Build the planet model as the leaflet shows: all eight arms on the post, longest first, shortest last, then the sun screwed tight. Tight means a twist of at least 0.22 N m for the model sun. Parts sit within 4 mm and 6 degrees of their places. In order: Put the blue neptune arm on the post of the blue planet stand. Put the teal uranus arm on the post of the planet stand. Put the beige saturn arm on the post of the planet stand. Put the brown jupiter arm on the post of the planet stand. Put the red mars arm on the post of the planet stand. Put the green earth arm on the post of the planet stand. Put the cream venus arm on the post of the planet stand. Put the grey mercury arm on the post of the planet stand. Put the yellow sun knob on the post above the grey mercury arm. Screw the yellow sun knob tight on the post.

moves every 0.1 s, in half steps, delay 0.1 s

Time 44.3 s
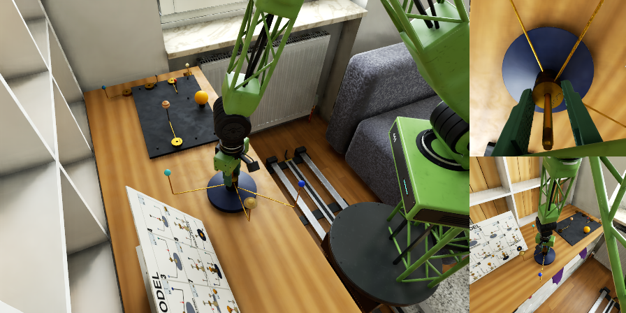C548 R501687385500600500449500414036e544515390

hold
R500504500
hold
R500500500
R500500500500500500514
R500500500500500500509
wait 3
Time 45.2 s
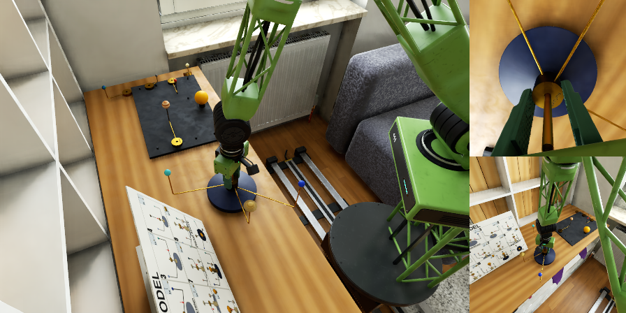C548 R501689385501600500449500414036e542517390

hold
hold
hold
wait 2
R500490500
R500474500
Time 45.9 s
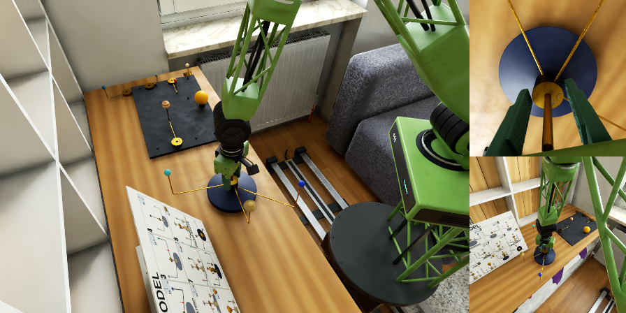C548 R501689385500600500449500414045e542517390

R500450500
R498428504500502500500
R487412513500508500500
R475410524500512500500
R461422540500512500500
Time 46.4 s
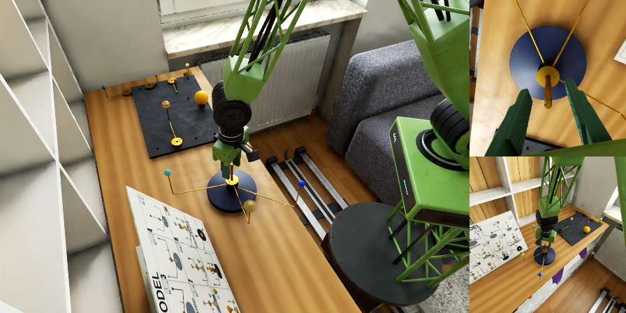C548 R500674387500600500447500416045e552507392

R449434551500512500500
R438452563500514500500
R433468568500514500500
R428484571502514499500
R427492572502514499500
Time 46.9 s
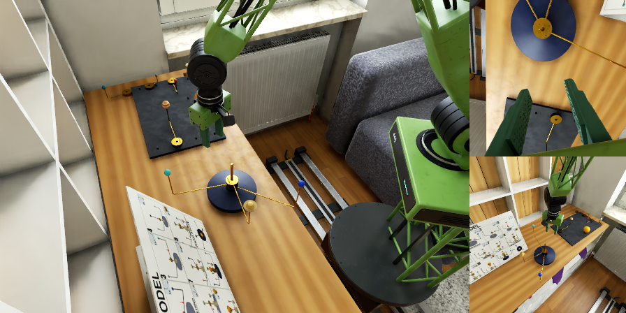C548 R488658399500600500437500422045e557503402

R428500574500514500500
R430506574501514502500
R429516573501512502500
R429526568500512500500
R434542565500514500500
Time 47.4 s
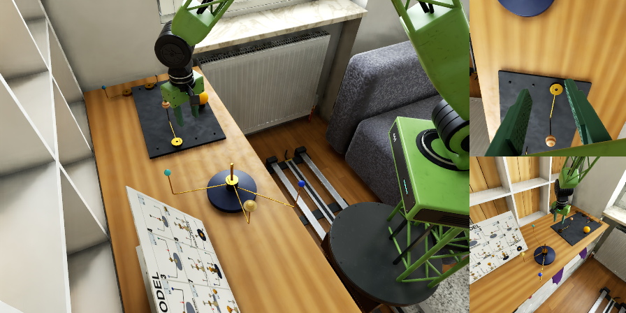C548 R466658421501600500427501432045e547512414

R443556557501514502500
R460566543501510502500
R475570524501508502500
R487556510
R496534505
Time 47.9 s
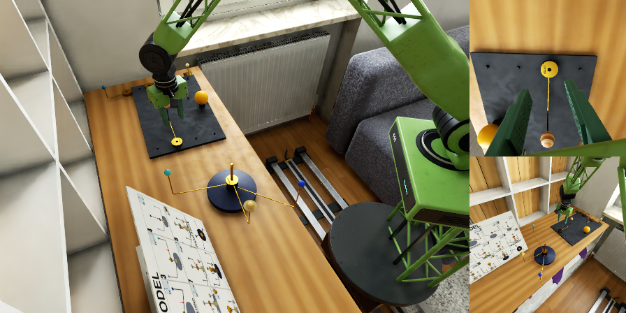C548 R453673435501600500420501440045e533527422

R501516502
R500506500
hold
hold
R500512500
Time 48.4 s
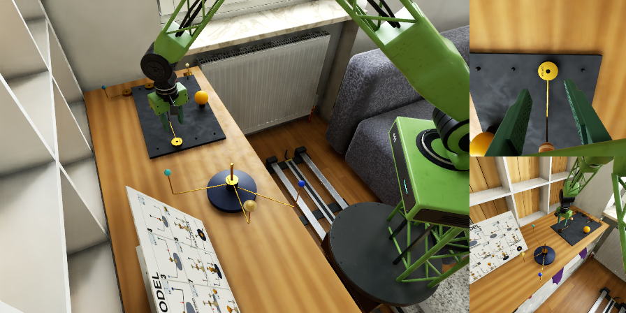C548 R453678435500600500420500440045e531530423

R500528500
R499554498
R501572497
R500574500
R500558500
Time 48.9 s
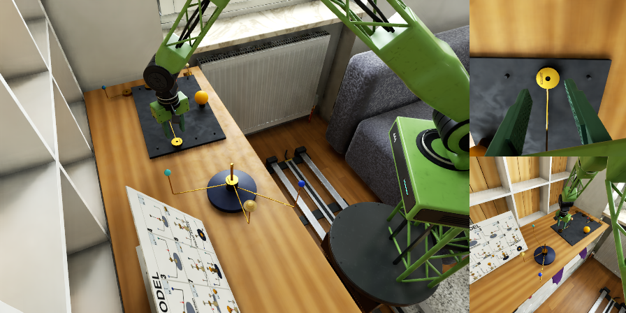C548 R453686435500600500420500440045e526537424

R500540500
R499528498
R500514500
hold
hold
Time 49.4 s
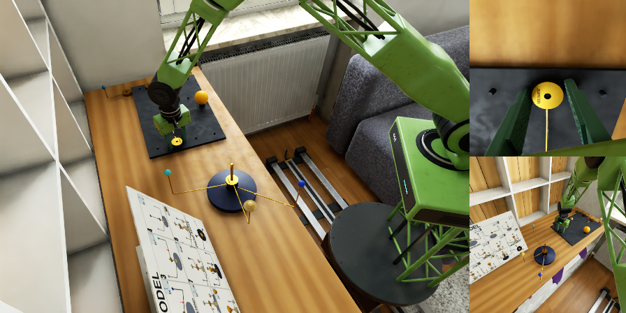C548 R453699435501600500420501440045e521543424

hold
R500500500500502500460
R500500500500502500460
R500500500500500500460
R500500500500498500464
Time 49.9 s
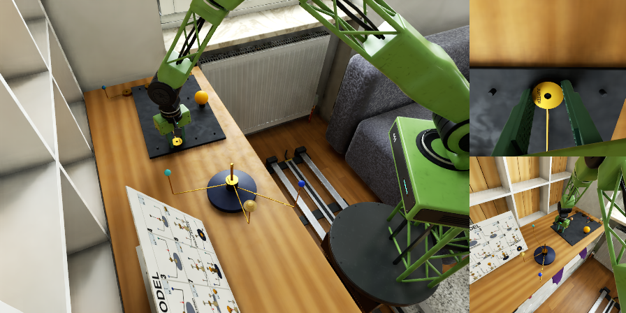C548 R453699435500600500419500441036e521543424

R500498500
R500488500
R500470500
R500444500
R503420498500496500500
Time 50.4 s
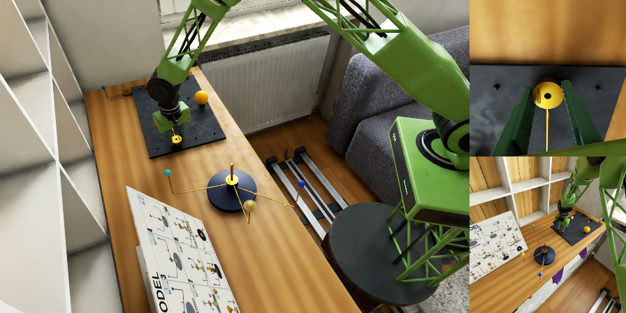C548 R453694435500600500420500440036e523541424

R508404493500490500500
R514398485500486500500
R526400473499484498500
R537408461499482498500
R551424449500482500500
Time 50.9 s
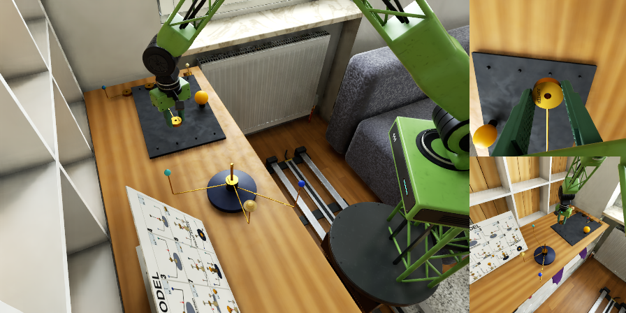C548 R457669431500600500427500432036e535525420

R561440438500482500500
R568458431500484500500
R572474426499484498500
R575488423501482497500
R577496421500482500500
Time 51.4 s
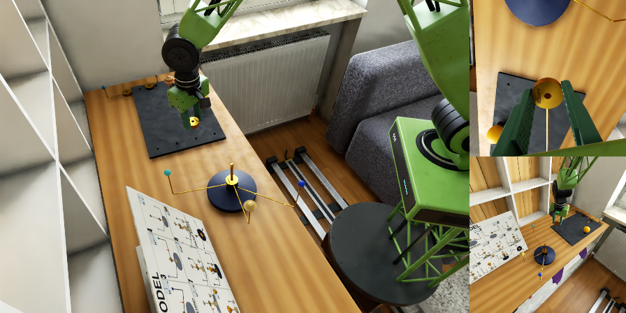C548 R473657415500600500438500422036e551508410

R575500423500482500500
R574498425499482498500
R570498430499486498500
R562500437499488498500
R545500454
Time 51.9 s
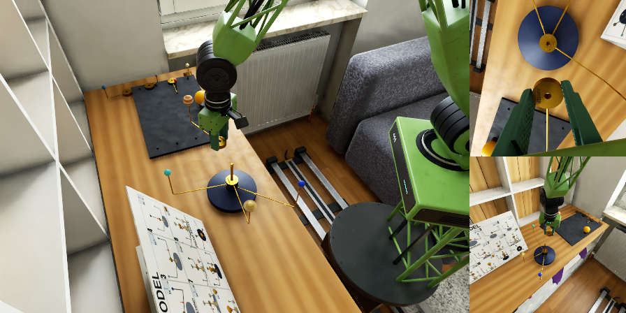C548 R494656392500600500452500412036e562500397

R527500472
R512500488
R502498496
hold
hold
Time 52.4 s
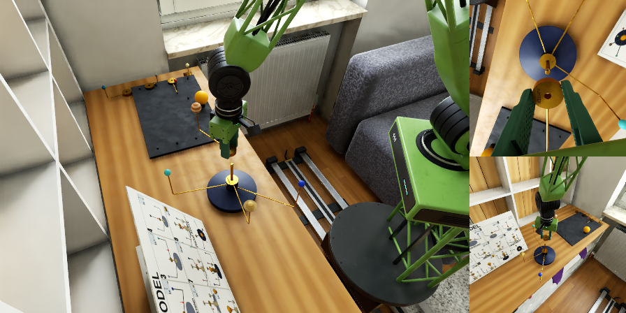C548 R500656387501600500454500411036e565498393

R503510498
R507522496
R508530493
R509534495
R505530497
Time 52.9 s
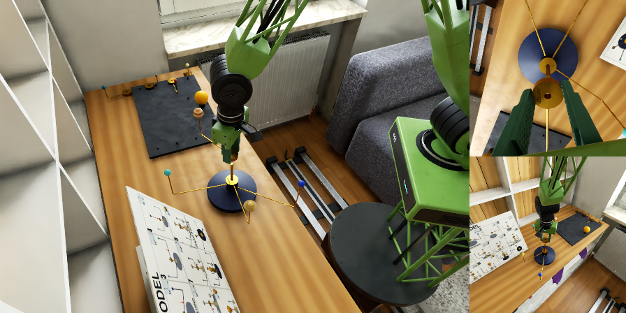C548 R501661386501600500454500411036e563499392

R500524500
R500518500
R500516500
R500514500
R500512500
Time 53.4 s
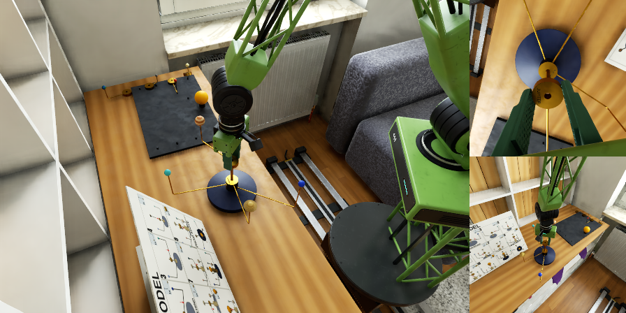C548 R501667386501600500454500411036e558503392

hold
hold
R500500500
R500500500
R500504500
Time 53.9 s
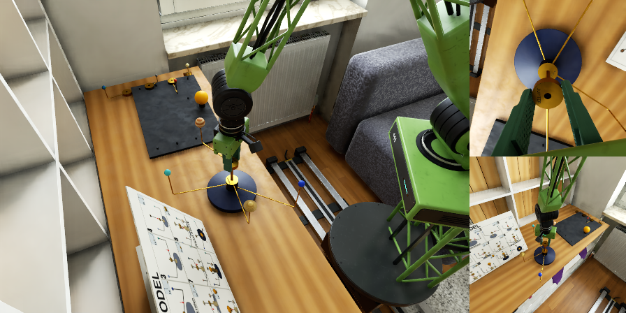C548 R501669386501600500454500411036e557504391

R500522500
R500546500
R500562500
R500566500
R500554500
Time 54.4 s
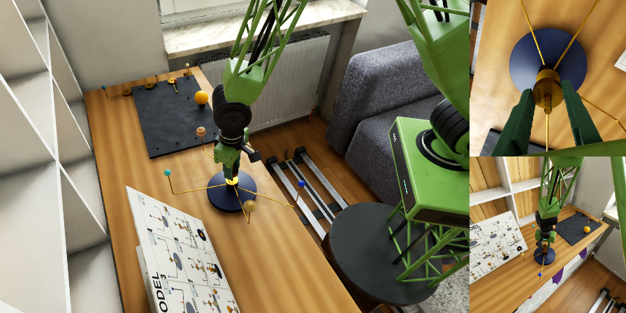C548 R501677386501600500454500411036e550509391

R500536500
R500516500
hold
R500500500
hold
R500500500500498500514
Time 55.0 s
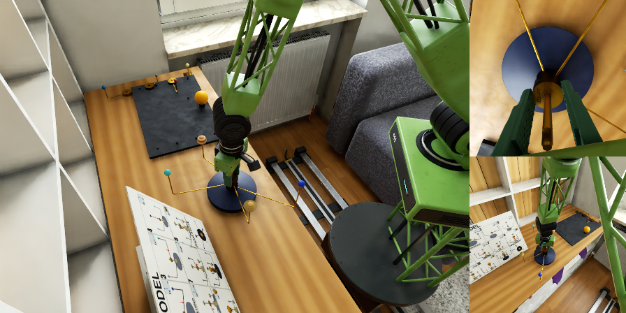C548 R501686386501600500454500411036e544515390

R500500500500498500510
R500500500500500500500
hold
hold
hold
R500488500
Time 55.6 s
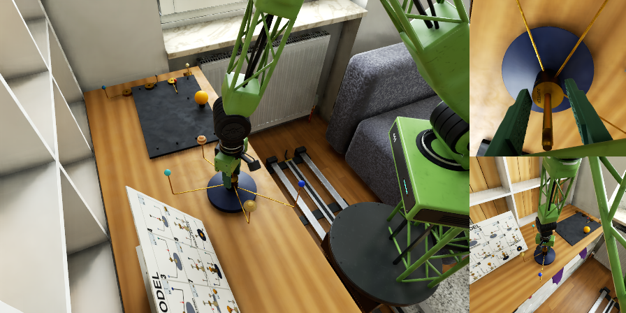C548 R501686386501600500454500411046e544515390

R500470500
R499442503
R496422512500502500500
R484416535500506500500
R472422559500510500500
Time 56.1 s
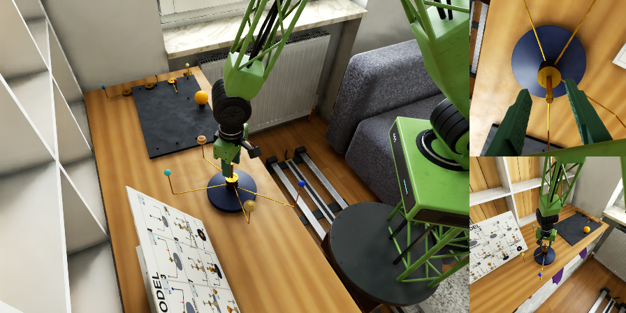C548 R501672387500600500453500412046e552508392

R464440575500512500500
R459454587500514500500
R454470595500514500500
R454478598502514499500
R455484599502514499500
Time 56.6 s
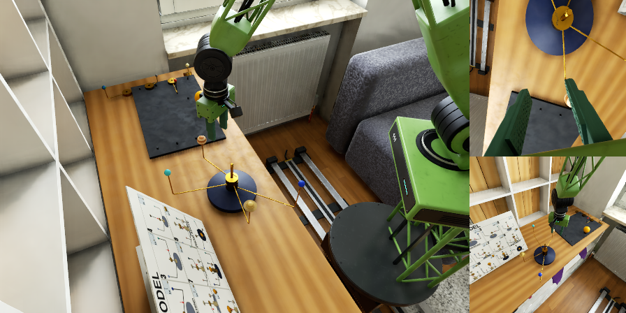C548 R490658410500600500443500418046e559502406

R455490599500514500500
R455494599500516500500
R454498598501516502500
R452500599501514502500
R453500600501514502500
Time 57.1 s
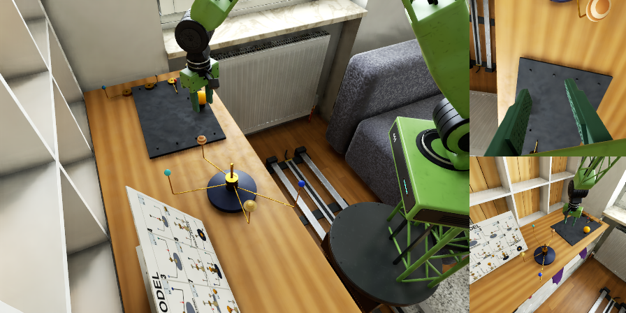C548 R477656437500600500432500427046e554507421

R453500600502514499500
R455502599502514499500
R452502599501514502500
R455500599501514502500
R455500599500514500500
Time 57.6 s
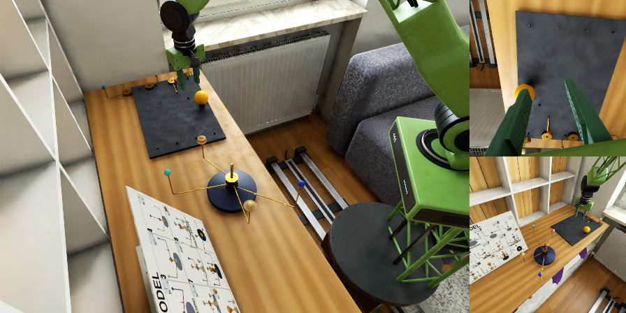C548 R465656465501600500423500437046e548516437

R452502599500514500500
R452504599501514502500
R454506598501514502500
R455510599501514502500
R453514600501514502500
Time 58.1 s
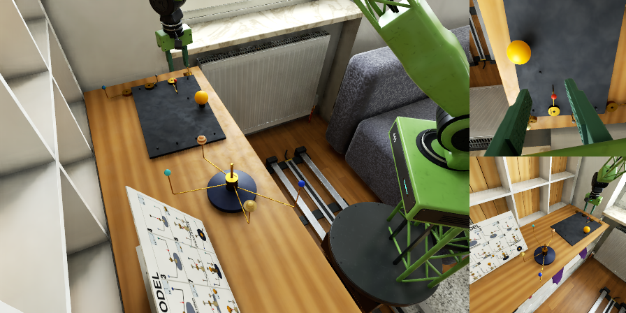C548 R453657489501600499416500446046e541528453

R455520599502516499500
R454526595502514499500
R455538592501514502500
R459548587501514502500
R468560571501510502500
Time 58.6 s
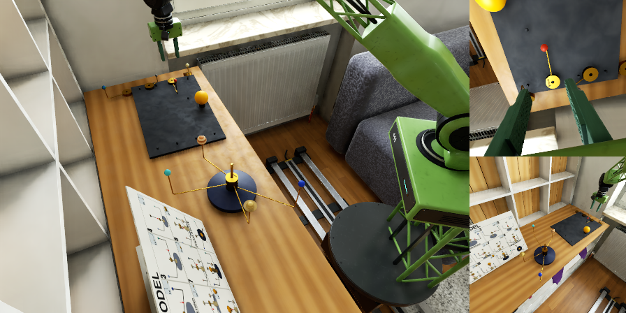C548 R440664519501600499408501460046e533548469

R475568548501506502500
R488556526
R495538510
R498516501
R500506500
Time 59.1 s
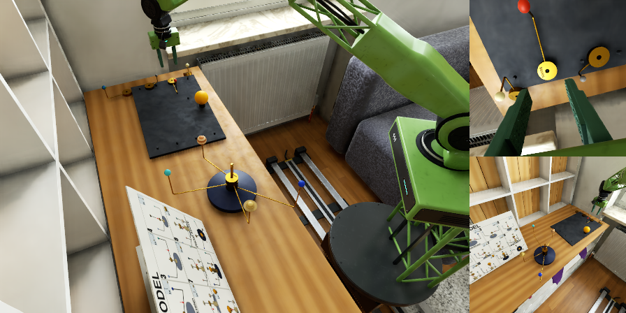C548 R436678528500600500407500464046e527564478

hold
hold
R500512500
R500528500500502500500
R502554499
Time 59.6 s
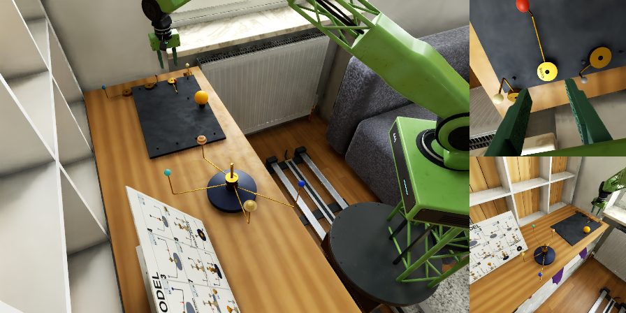C548 R436679528500600500407500464046e526565478

R501572497
R501572497
R502558499
R501538502
R500526500
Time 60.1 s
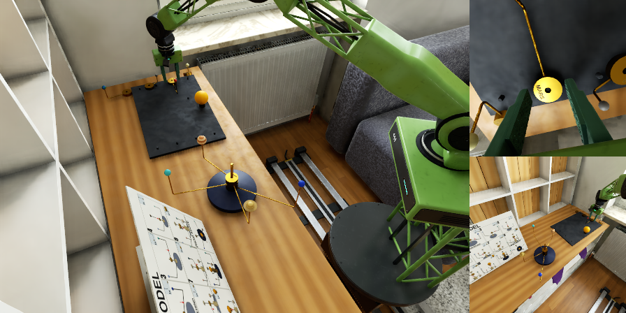C548 R436696528500600500407500464046e523573479

R500514500
hold
R500500500
hold
R500500500500500500460
R500500500500500500460
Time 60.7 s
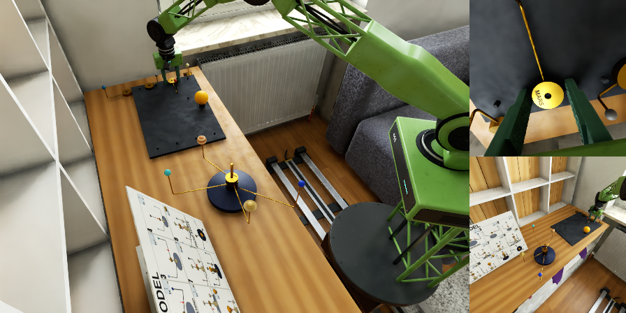C548 R436699528500600500407500464046e522576480

R500500500500500500460
R500500500500500500462
R500498500
R500486500
R500470500
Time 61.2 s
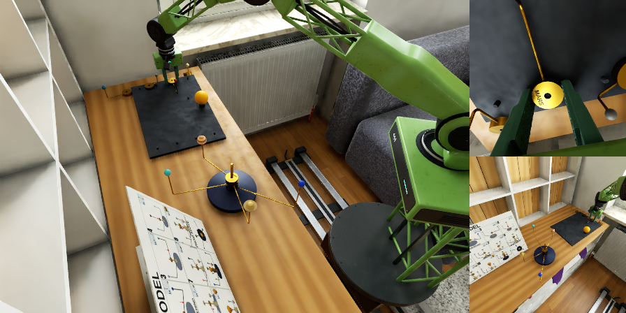C548 R436699528500600500407500464037e522576480

R501440497500498500500
R503416493500496500500
R509400483500488500500
R516400469499480498500
R525406452499474498500
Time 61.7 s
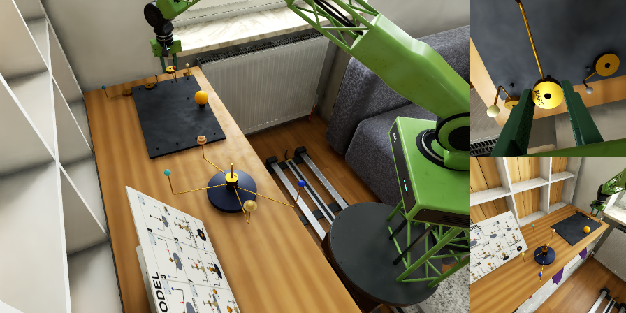C548 R437682526500600500408500460037e527564477

R532416437500470500500
R540432422500470500500
R544448413499470498500
R548460408499468498500
R547472404499468498500
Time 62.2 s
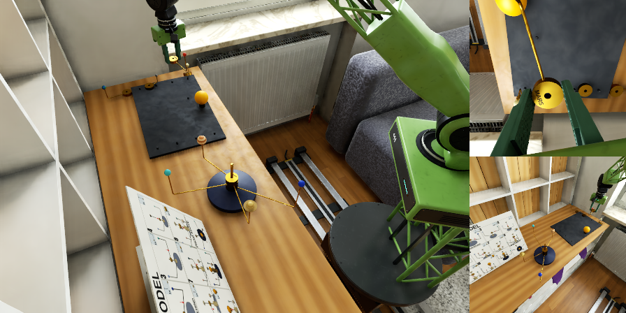C548 R445662510500600500420500439037e536540464

R550480400500470500500
R551488402500470500500
R551492402499468498500
R550496400499468498500
R550498400499470498500
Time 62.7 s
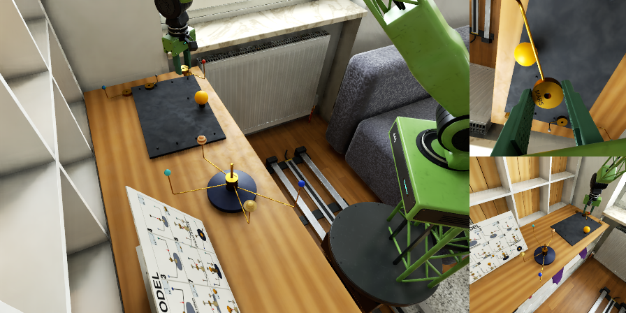C548 R459656481500600501444500417037e545522448

R551498399499470498500
R551500402499470498500
R551500402500468500500
R550498400500468500500
R550498400499470498500
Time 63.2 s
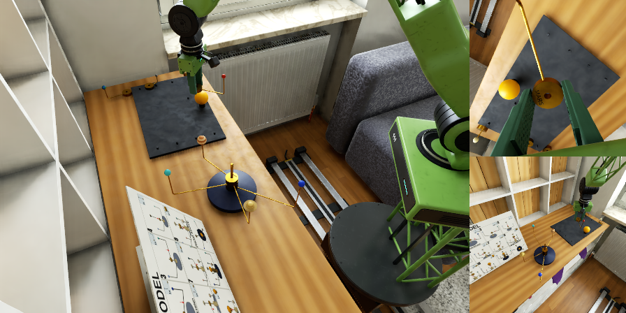C548 R473656454500600501471501404037e552511432

R551498402499470498500
R551498402499468498500
R550498400499468498500
R550500400500470500500
R551500402498470501500
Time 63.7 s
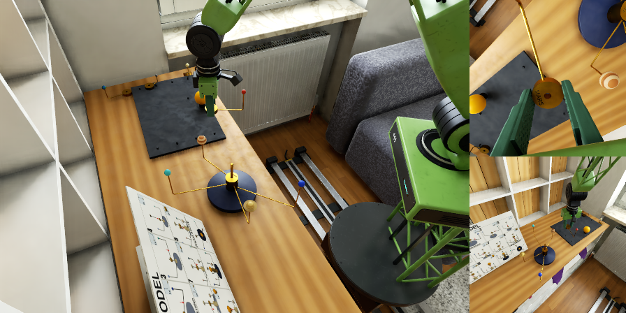C548 R487656426500600501501501400037e559503416

R551498402497468499500
R551498402499470498500
R551500402500472500500
R545500408500478500500
R542498419499486498500
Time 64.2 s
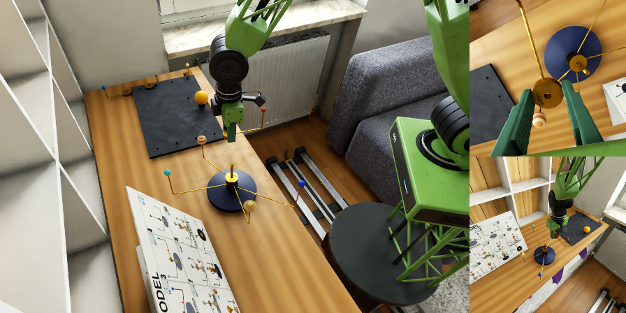C548 R501656399500600501529501404037e566497400

R530500440499492498500
R518500464
R507500484
R502498496
hold
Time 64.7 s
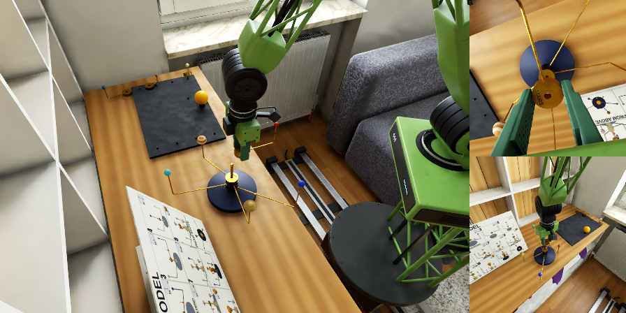C548 R508656385500600501536501407037e569495392

hold
B500499501
B505493507
B513482518
B521469529
B527459538
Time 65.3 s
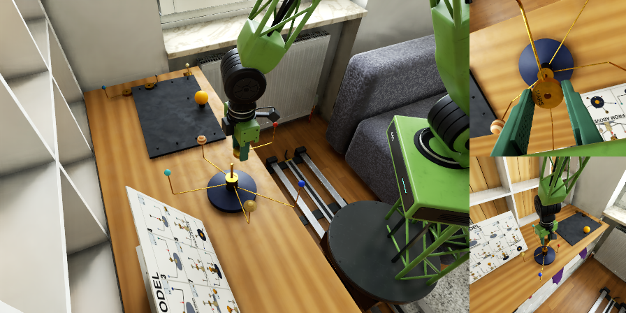C548 R506656385500600501538501407037e568495393

B530454543
B528453543
B523457539
B517466531
B510478520
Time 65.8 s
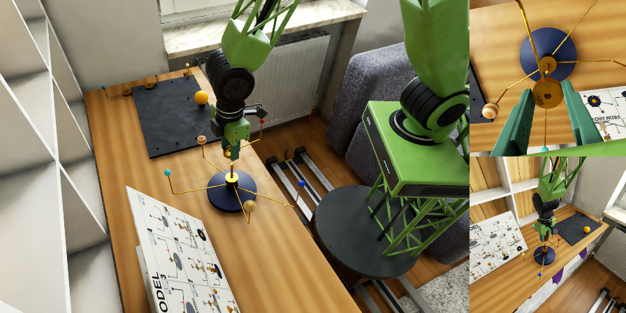C548 R500656385500600501551500414037e559495402

hold
hold
R502502499 B500500500
R505510501
R508520502
